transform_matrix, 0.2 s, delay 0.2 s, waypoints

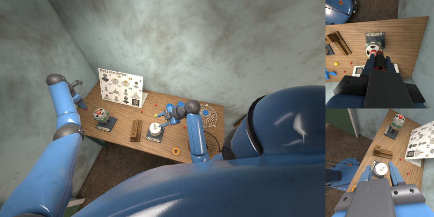R 393 -119 1126, 29 63 -72, 95 -9 30, 50. L 688 323 1102, 0 0 -100, 77 64 0, 31. Base. Camera 96 -24 1752, 50 -19 -84, -35 -94 0
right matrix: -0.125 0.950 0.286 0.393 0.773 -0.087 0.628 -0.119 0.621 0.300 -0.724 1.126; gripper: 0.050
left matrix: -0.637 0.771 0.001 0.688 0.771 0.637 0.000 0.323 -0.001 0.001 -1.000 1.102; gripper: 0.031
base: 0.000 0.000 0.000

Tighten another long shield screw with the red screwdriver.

right matrix: -0.118 0.950 0.288 0.392 0.774 -0.093 0.626 -0.119 0.622 0.297 -0.724 1.126
left matrix: -0.347 0.938 0.003 0.688 0.938 0.347 -0.003 0.322 -0.004 0.002 -1.000 1.095; gripper: 0.000
